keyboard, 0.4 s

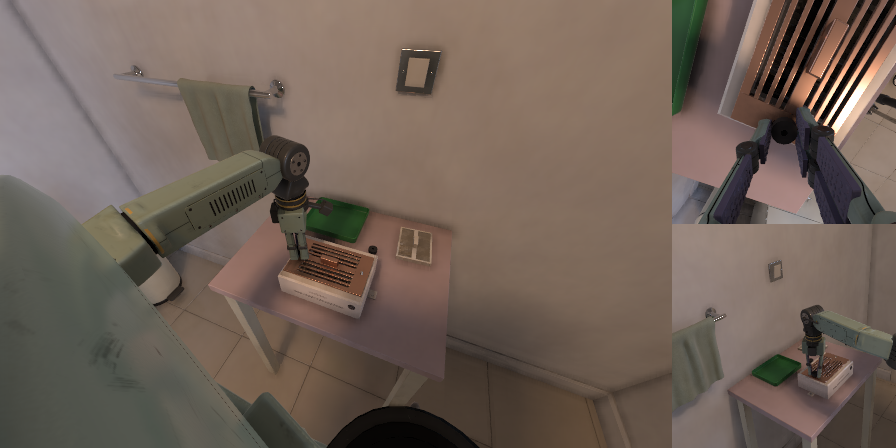R -92 457 404, 1 100 0, 5 0 -100, 25. Base. Camera 556, 0 68 73, 100 0 0

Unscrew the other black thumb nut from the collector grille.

> d1 s1 q51 x10
